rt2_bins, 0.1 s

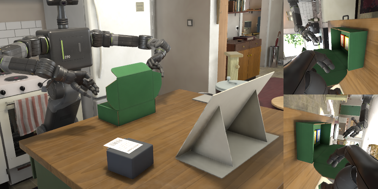R 561 -226 171, 73 32 -60, -39 92 1, 44, tips 15 17 124, 24 76 126, 7 77 125, -10 40 66, -22 39 59. L 562 200 171, 71 -32 -63, 39 92 -2, 45, tips 15 -17 124, 24 -77 125, 6 -77 125, -10 -41 66, -22 -39 60. Base. Camera 1609 -944 521, -69 67 -28, 71 71 -4

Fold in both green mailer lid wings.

0 135 130 128 132 121 138 137 128 128 128 128 128 128 128 128 128 128 128 128 128 128 128 136 125 129 124 120 115 136 128 128 128 128 128 128 128 128 128 128 128 128 128 128 128 128 128 128
